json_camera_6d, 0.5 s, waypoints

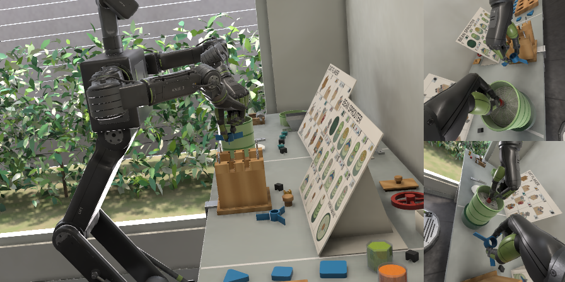R 54 -21 1681, 12 96 26, 55 -29 78, 13, tips 15 26 124, 15 63 126, 7 45 63, -10 43 56, -22 42 51. L 75 -73 1820, 12 96 25, -59 -14 79, 0, tips 14 -42 124, 17 -53 126, 7 -44 68, -10 -41 61, -22 -40 55. Base. Camera 583, -13 -96 -26
{"right": {"position": [0.054, -0.021, 1.681], "rotation": [-0.825, -0.047, 0.563, 0.551, -0.287, 0.784], "gripper": 0.013, "thumb": [0.015, 0.026, 0.124], "index": [0.015, 0.063, 0.126], "middle": [0.007, 0.045, 0.063], "ring": [-0.010, 0.043, 0.056], "little": [-0.022, 0.042, 0.051]}, "left": {"position": [0.075, -0.073, 1.820], "rotation": [-0.796, 0.243, -0.554, -0.593, -0.135, 0.794], "gripper": 0.000, "thumb": [0.014, -0.042, 0.124], "index": [0.017, -0.053, 0.126], "middle": [0.007, -0.044, 0.068], "ring": [-0.010, -0.041, 0.061], "little": [-0.022, -0.040, 0.055]}, "base": [0.000, 0.000, 0.000]}

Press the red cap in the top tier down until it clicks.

{"right": {"position": [0.056, -0.020, 1.681], "rotation": [-0.826, -0.049, 0.562, 0.551, -0.286, 0.784], "gripper": 0.000, "thumb": [0.015, 0.039, 0.121], "index": [0.017, 0.050, 0.122], "middle": [0.007, 0.045, 0.062], "ring": [-0.010, 0.043, 0.056], "little": [-0.021, 0.041, 0.051]}, "left": {"position": [0.076, -0.079, 1.819], "rotation": [-0.795, 0.245, -0.555, -0.596, -0.142, 0.791], "gripper": 0.015, "thumb": [0.015, -0.026, 0.124], "index": [0.015, -0.068, 0.126], "middle": [0.007, -0.044, 0.074], "ring": [-0.010, -0.039, 0.065], "little": [-0.021, -0.039, 0.059]}, "base": [0.000, 0.000, 0.000]}
